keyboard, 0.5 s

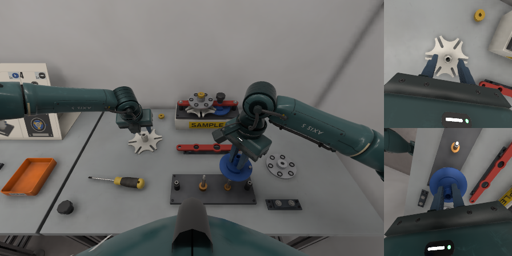R 129 426 281, -6 100 -6, -60 2 80, 19. L -195 489 465, -4 94 35, 99 0 11, 48. Base. Head 0 46. Camera 561, 0 72 70, 100 0 0

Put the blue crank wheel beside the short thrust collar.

R> a13 f18 s18 q12 j1 x19
